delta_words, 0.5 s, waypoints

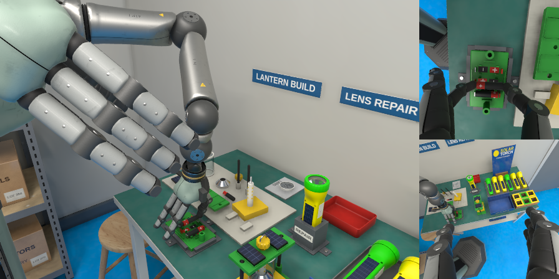R -74 103 272, 58 73 35, 48 3 -88, 126, tips 0 -75 145, 23 74 147, 0 74 147, -23 74 147. L -66 534 679, -12 98 14, 80 1 59, 46, tips 0 34 145, 23 -88 141, 0 -30 146, -23 -87 142. Base. Camera 587, -1 41 91, 100 2 0

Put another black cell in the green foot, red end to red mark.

R right 0 tipaway 0 L left 2 down 7 near 2 tipright 1 close 15t500494499i500496497m500508499r500495496 B500500500
